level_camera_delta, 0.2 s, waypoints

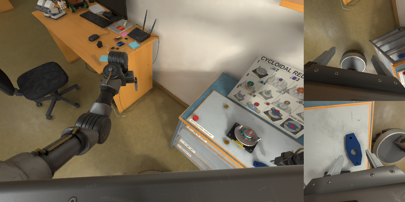R 565 717 88, 0 100 0, -58 0 -82, 68. L -150 620 494, 0 100 0, 100 0 5, 110. Base. Camera 768, 0 83 55, 100 0 0

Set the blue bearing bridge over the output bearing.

R500511500 L500500500 B500500500
